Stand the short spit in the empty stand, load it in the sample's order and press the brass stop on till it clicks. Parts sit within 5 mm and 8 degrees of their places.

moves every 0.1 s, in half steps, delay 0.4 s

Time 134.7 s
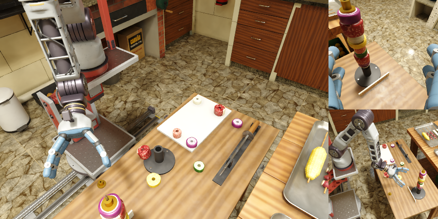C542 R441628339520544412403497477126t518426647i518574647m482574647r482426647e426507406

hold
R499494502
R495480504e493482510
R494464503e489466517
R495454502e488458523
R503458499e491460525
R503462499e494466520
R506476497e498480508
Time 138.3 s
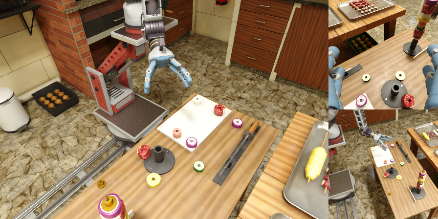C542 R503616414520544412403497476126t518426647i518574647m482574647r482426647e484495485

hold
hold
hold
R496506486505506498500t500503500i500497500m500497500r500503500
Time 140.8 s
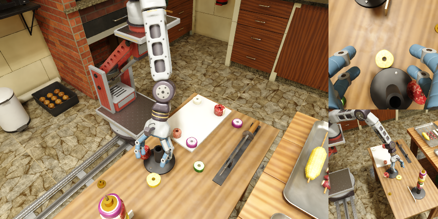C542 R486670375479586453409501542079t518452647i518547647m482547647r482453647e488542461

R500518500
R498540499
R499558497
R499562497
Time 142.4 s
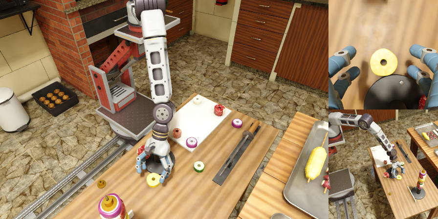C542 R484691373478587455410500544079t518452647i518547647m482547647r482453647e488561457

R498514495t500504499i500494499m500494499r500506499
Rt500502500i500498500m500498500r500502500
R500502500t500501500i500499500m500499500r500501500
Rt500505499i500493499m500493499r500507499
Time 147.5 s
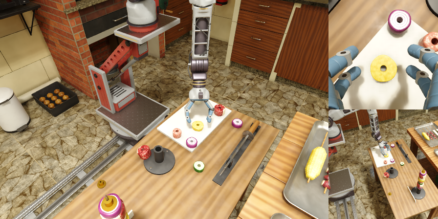C542 R536686440499586449400499501073t518456647i518544647m482545647r482454647e530538481

R565490492517518473500t500505500i500495500m500495500r500505500
R571490490518520474500t500501500i500499500m500499500r500501500
R575490490519520476500t500506499i500493499m500495499r500505499
R577490491520522479500t500502500i500498500m500498500r500502500
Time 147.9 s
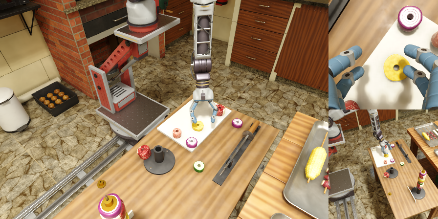C542 R543685439505589454401510509058t518463647i518537647m482539647r482462647e529537481

R584490490522522480500t500503499i500496499m500496499r500504499
R586490491523522483500t500499500i500501500m500499500r500499500
R565492492515516488500m500501500
R541494495510510494500m500501500r500499500
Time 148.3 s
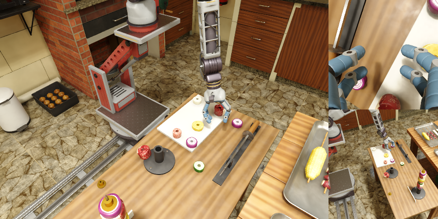C542 R559683437516592464407526526050t518467647i518533646m482534647r482467646e530535482

R530494495506508497500
R530496495505508498500
R530496495504506500500
R527496496504506500500
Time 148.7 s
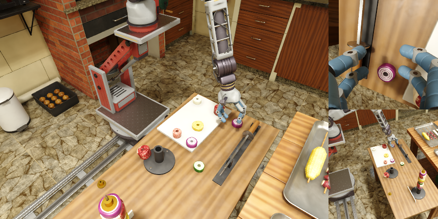C542 R574682435522594474415532543049t518467646i518533646m482533647r482467646e533538484

R527496496505508498500
R544502494508512497500
R570510492511518497500
R568520491510516498500
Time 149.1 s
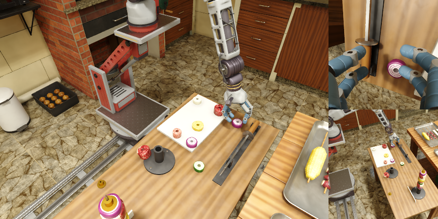C542 R580681434522595477418531548050t518467647i518533646m482533646r482467646e535539484

R543528491507510499500
R521524495503504499500
hold
hold
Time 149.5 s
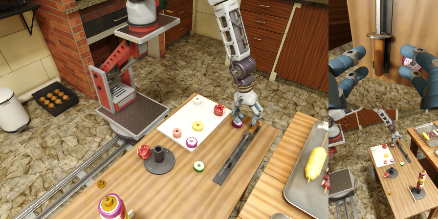C542 R591682433521596481424529559050t518467647i518533646m482533646r482467646e539544486

hold
hold
hold
R502516496t500502500i500498500m500498500r500501500
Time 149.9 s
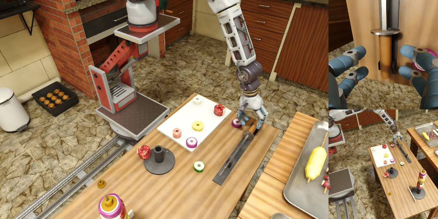C542 R595686432521596482426527561050t518467647i518533646m482533646r482467646e541552486

R502530492t500505500i500495500m500495500r500504500
R502540492
R502538492500498500500t500505500i500495500m500495500r500504500
R504536493t500505500i500495500m500495500r500504500
R501528494t500505500i500495500m500495500r500504500
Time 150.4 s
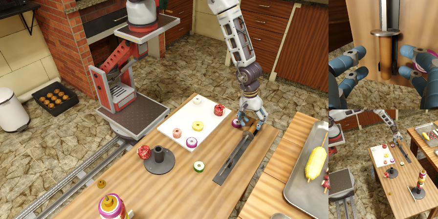C542 R595689431521596482426527561048t518468647i518532646m482532646r482467646e541553486

R501516498t500505500i500495500m500495500r500504500
Rt500505500i500495500m500495500r500504500
Rt500505500i500496500m500495500r500504500
Rt500505500i500496500m500495500r500504500
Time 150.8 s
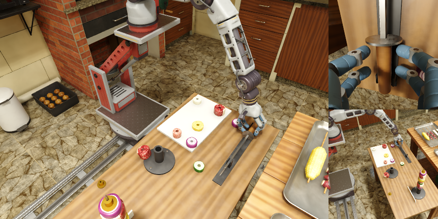C542 R596696430521596483425527561036t518475647i518526646m482526646r482472646e542562484

Rt500505500i500496500m500495500r500504500
Rt500500499i500496500m500499500r500504500
Rt500499500i500501500r500504501
Ri500501500m500501500r500504501
